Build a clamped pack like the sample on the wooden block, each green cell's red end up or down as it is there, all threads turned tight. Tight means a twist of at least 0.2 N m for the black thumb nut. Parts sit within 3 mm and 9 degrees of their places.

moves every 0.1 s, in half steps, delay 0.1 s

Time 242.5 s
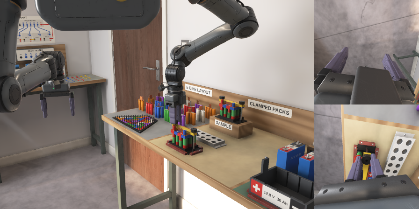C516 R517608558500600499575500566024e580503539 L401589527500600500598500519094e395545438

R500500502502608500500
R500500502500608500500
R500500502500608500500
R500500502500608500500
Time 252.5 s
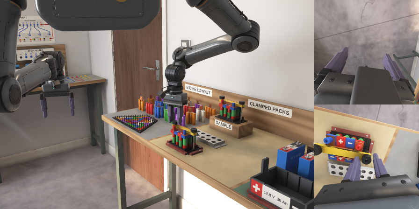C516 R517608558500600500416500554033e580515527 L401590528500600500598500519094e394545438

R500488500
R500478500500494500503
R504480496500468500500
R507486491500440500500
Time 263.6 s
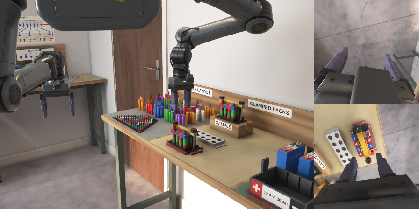C516 R522590548500600500423500437037e589501527 L401590528500600500598500519094e394545438

R490528521500396500500
R490528521502396500500
R490528519500396500500
R492526521500396500500
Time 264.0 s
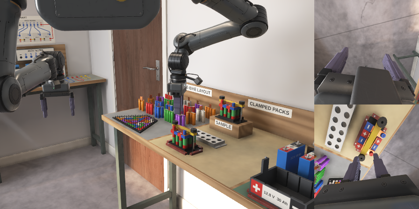C516 R520596552500600500492500400036e585504530 L401590528500600500598500519094e394545438

R490526521500402500500
R492528517500410500500
R493526513502424500500
R495522510502440500500
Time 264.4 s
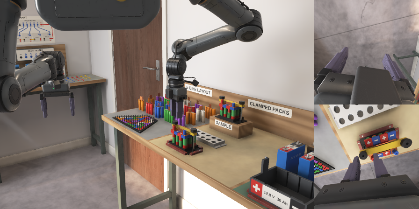C516 R518603557500600500560500420036e582507532 L401590528500600500598500519094e394545438

R495512508500466500500
hold
hold
R502500498
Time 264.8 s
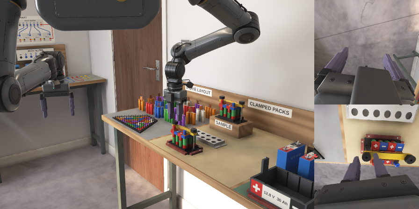C516 R517605558500600500575500434036e581508533 L401589528500600500598500519094e395545438

R502502500
R500514500
R500522498500500500481
R500516498
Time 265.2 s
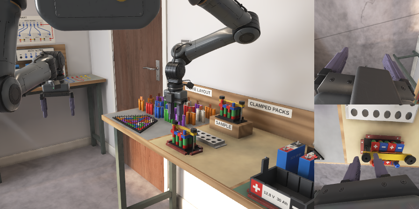C516 R517607558500600500575500434036e581509533 L401590528500600500598500519094e395545438

R500506500
hold
hold
hold
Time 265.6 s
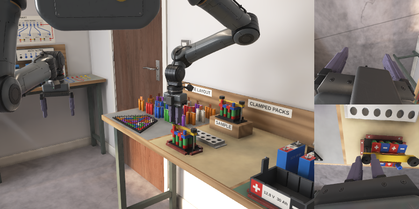C516 R517608558500600500575500434025e581509533 L401589528500600500598500519094e395545438

R502500498500508500500
R502500498500544500490
R502500500500582500500
R502500500500600500500
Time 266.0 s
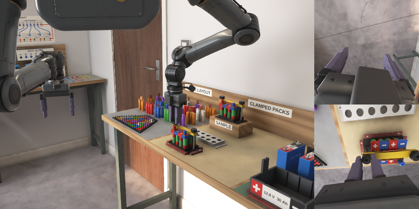C516 R517608558500600500551500414024e581510532 L401589528500600500598500519094e395545438

R500500498500604500500
R500500498498604500490e498506496
R502502498498604500500
R502502498500604500500
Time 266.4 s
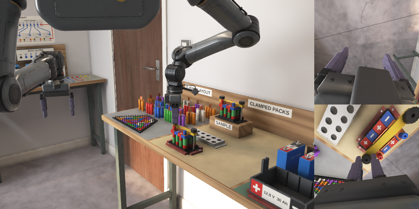C516 R517608558500600500475500403024e581512530 L401589528500600500598500519094e395545438

R500500498500596500500
R500500498500562500500
hold
hold
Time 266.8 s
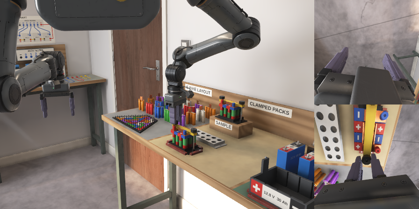C516 R517608558500600500435500424025e581513528 L401590528500600500598500519094e395545438

R498500500500502500500
hold
hold
R500500500500550500500
R498500500500598500500
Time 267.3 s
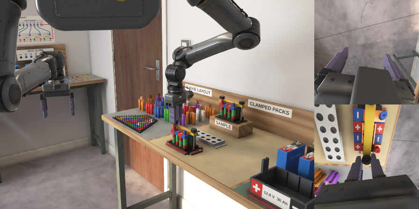C516 R517608558500600500423500436025e580513528 L401590528500600500598500519094e395545438

R500500500500612500500
R500500500500606500500
R500502500500568500500
hold
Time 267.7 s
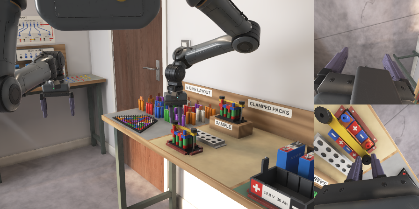C516 R517608558500600500400500500025e580516525 L401589527500600500598500519094e395545438

hold
R500502498500502500500
hold
hold
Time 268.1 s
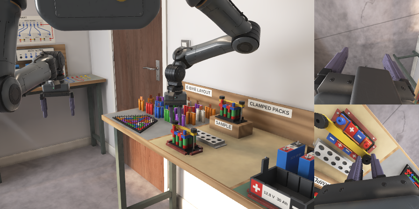C516 R517608558500600500400500502024e580516525 L401590528500600500598500519094e395545438

R500500498500500500510
R500500498500500500509
hold
hold
hold
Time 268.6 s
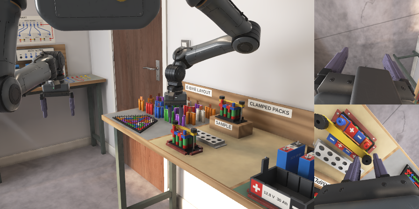C516 R517608557500600500400500502034e580516525 L401590528500600500598500519094e395545438

R500490502
R502476498500496500537
R510458485500478500500
R515444469500460500500e530454503
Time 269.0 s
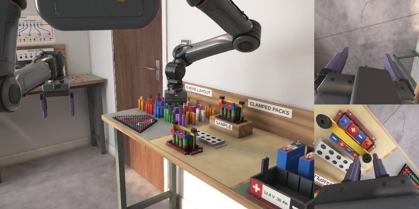C516 R518603556500600500400500495037e582513525 L401589528500600500598500519094e395545438

R520436458500446500500e537434508
R525436452498440500500e538432502
R523444454498444500500
R516458463498454500500
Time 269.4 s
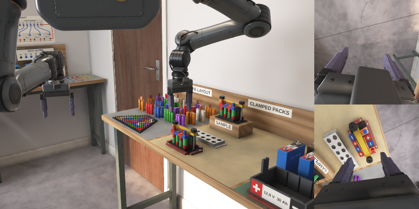C516 R523589546500600500411500454070e590499525 L401590528500600500598500519094e395545438

R508476481500474500500
hold
hold
R500502500
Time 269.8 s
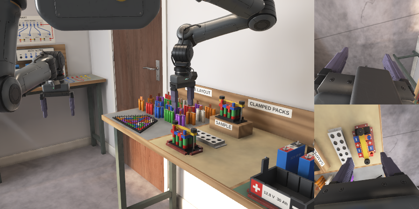C516 R524586544500600500417500444070e591496524 L401590528500600500598500519094e395545438

hold
hold
hold
hold
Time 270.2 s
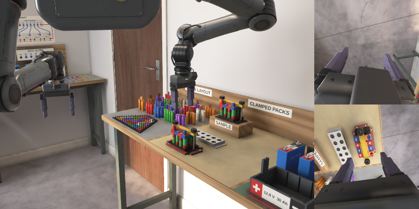C516 R524586544500600500417500444070e592496524 L401590528500600500598500519094e395545438

hold
hold
hold
hold
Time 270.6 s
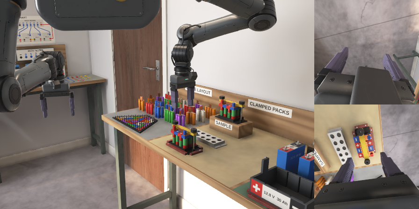C516 R524586544500600500417500444070e592496524 L401590528500600500598500519094e395545438

done
